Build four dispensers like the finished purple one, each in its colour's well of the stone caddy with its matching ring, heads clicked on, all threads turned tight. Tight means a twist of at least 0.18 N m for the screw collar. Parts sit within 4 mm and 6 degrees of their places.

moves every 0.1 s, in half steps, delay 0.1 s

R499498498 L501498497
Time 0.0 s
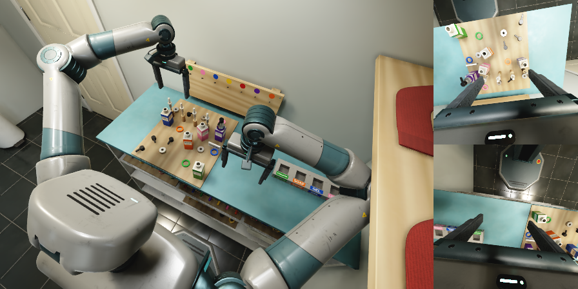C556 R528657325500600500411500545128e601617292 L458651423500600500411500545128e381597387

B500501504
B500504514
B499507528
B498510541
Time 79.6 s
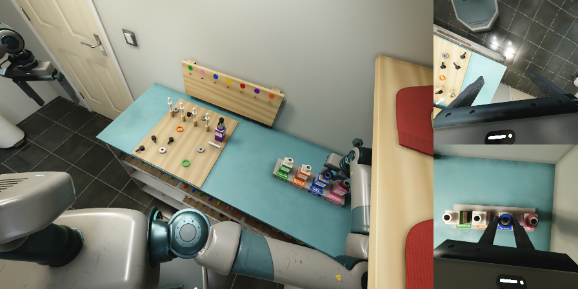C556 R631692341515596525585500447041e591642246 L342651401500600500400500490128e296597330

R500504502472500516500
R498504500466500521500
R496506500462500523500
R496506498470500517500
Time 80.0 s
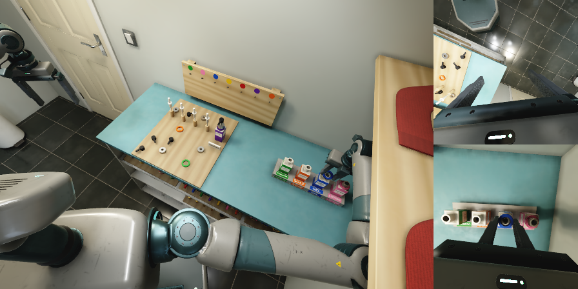C556 R631693342507599511585500447041e594638259 L342651401500600500400500490128e296597330

R496508496481500510500
R497510494
R496510496
R498510496
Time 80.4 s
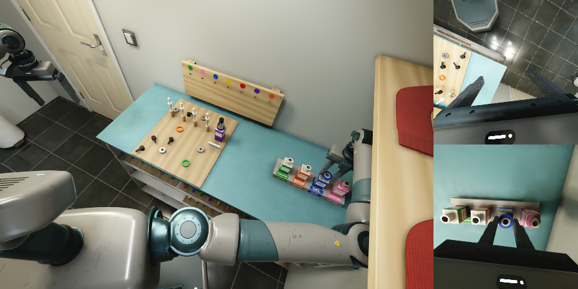C556 R631695342500600500585500447041e594637265 L342651401500600500400500490128e295597330

R498510498
R498510498
R498508498
R498506498
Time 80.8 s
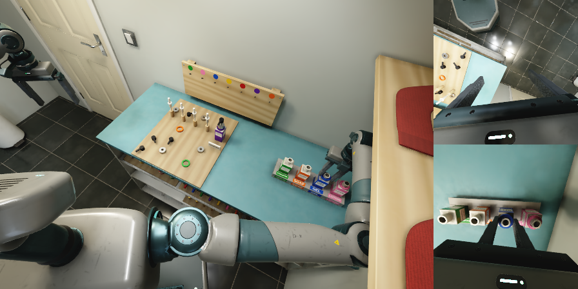C556 R631697342500600500585500447041e594637265 L342651401500600500400500490128e295597330

hold
hold
hold
R498498498500500500519
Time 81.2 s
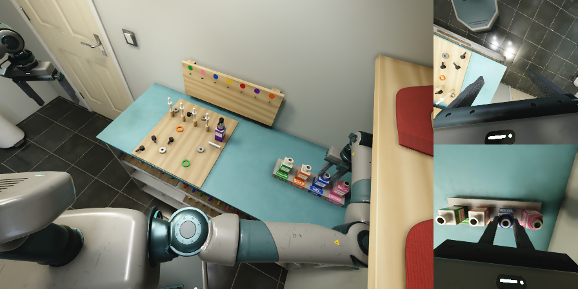C556 R631698342500600500585500447041e594637265 L342651401500600500400500490128e295597330

hold
hold
hold
R498496498
R496476500
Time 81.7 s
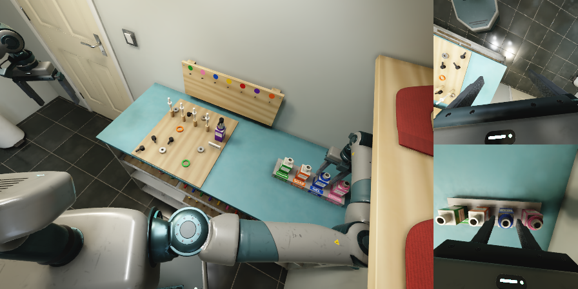C556 R631698342500600500585500447060e594637265 L342651401500600500400500490128e295597330

R492450501
R469424511e499502514
R440410525
R404416544
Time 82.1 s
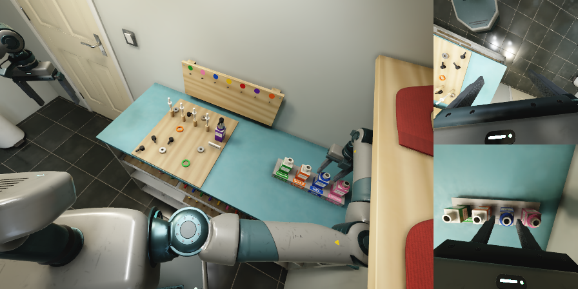C556 R630693342500600500585500447060e594636265 L342651401500600500400500490128e295597330

R374436557
R355460567500498500500
R345478570
R341488570500498502500
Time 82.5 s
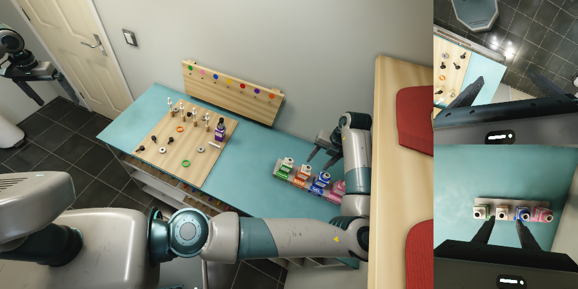C556 R609681352501600500585499447060e594635272 L341651401500600500401500490128e295597330

R339492572500498502500
R339492572500498502500
R337494574
R337494574500496502500
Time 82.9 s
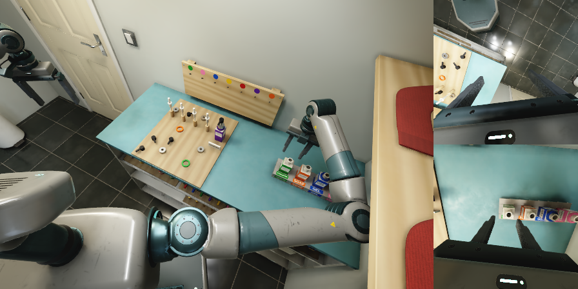C556 R587680363501600500585499448060e594634281 L342651401500600500400500490128e296597330

R337494572
R339492572e471484618
R339492572502498502500e465482621
R341492572e456476627
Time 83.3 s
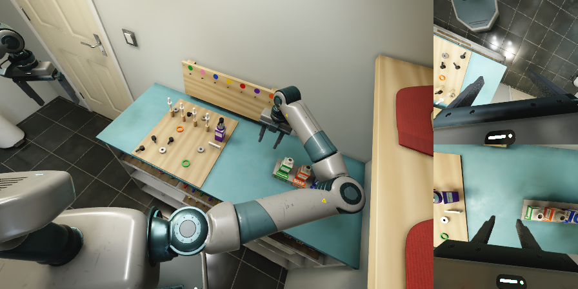C556 R561679375501600499586499449060e591632298 L342651401500600500400500490128e295597330

R341492572500498502500
R339492572500498502500
R339492572
R339494572502496500500
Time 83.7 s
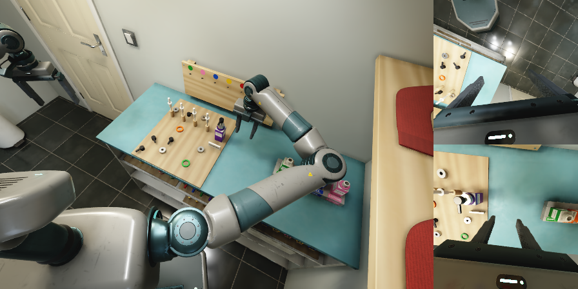C556 R536678387500600500587499450060e583628319 L342651401500600500400500490128e295597330

R339494572
R339494572e398482627
R339498572500498502500e389480622
R341504572500498502500
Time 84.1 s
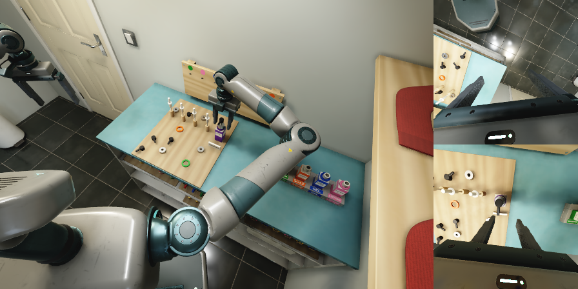C556 R510678399501600500587499451060e569626340 L341651401500600500400500490128e295597330

R341512572
R345528570502496500500
R349544569
R358568565
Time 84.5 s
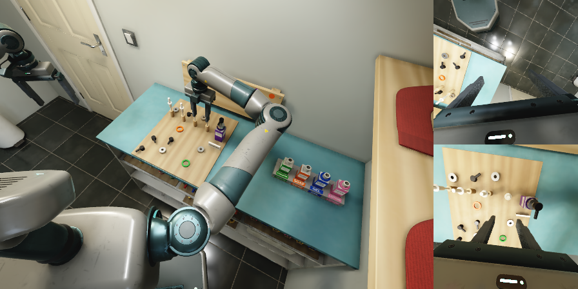C556 R482680413500600499588499453060e545624362 L341651401500600500400500490128e295597330

R370590561
R391612548502498500500
R416626539
R446626525
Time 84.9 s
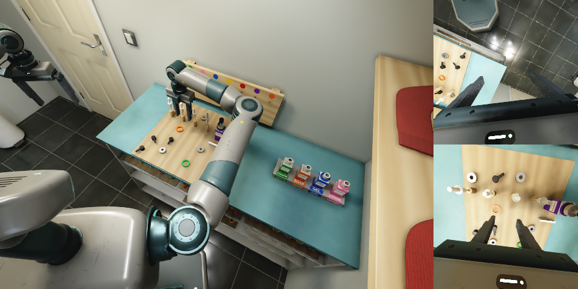C556 R463692422501600499589499453060e530630370 L341651401500600500400500490128e295597330

R469616515
R485590507
R496564502
R500538500
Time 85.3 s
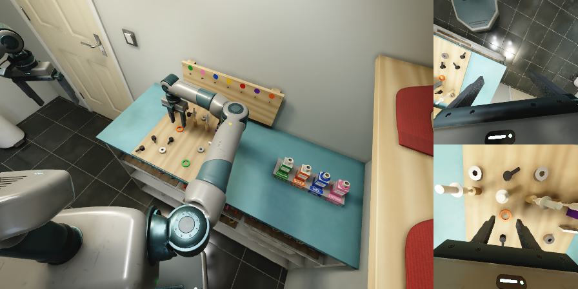C556 R455711425501600499589499454060e522640373 L341651401500600500400500490128e295597330

hold
hold
hold
hold
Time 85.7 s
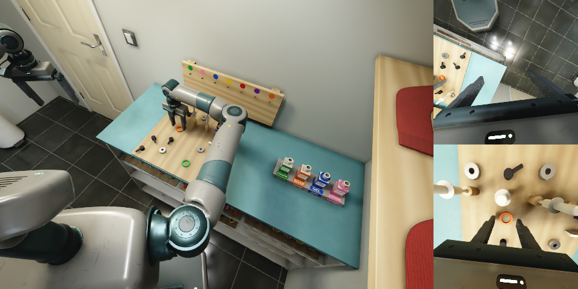C556 R455716426501600500589499454060e522642373 L341651401500600500400500490128e295597330

hold
hold
R502498496
R504498496
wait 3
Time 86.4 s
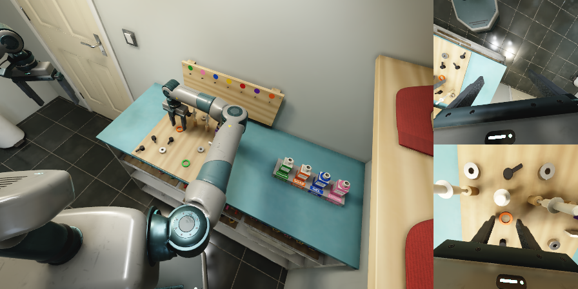C556 R456716425500600500589500454060e523642373 L341651401500600500400500490128e295597330

R502500498
R502510498
R504520498
R502526496
R502526496
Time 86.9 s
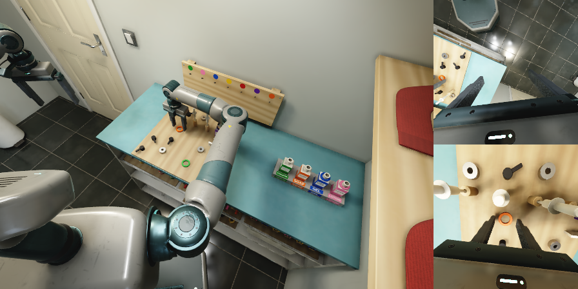C556 R456718425500600500589500454060e523644373 L341651401500600500400500490128e295597330

R500518498
hold
R500502498
hold
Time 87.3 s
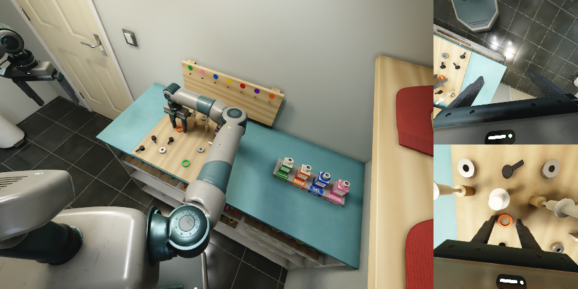C556 R456722425500600500589499454060e523645373 L341651401500600500400500490128e295597330

hold
hold
R502498498500500502460
R502498498500500500460
R502498498500500500460
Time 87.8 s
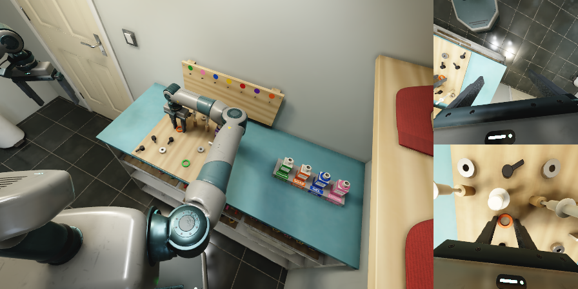C556 R456722425500600500589500454041e523645373 L341651401500600500400500490128e295597330

R500498498500500500490
R500482498500500500490
R502454498502500500490
R509414495e506452503
R519376490e520430496
